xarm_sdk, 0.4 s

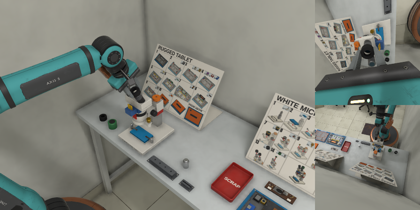R 507 -1 312, 42 4 -91, -90 -8 -42, 36. Base. Camera 28 -745 934, 49 61 -62, 77 -64 -3
arm.set_servo_cartesian([507.1, -1.5, 312.3, -154.9, 0.2, -84.6])
arm.set_gripper_position(276)
base.move(0.0, 0.0, 0.0)

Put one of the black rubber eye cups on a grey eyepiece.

arm.set_servo_cartesian([507.5, -1.0, 309.1, -154.9, 0.2, -84.6])
arm.set_gripper_position(239)
base.move(0.0, 0.1, 0.0)
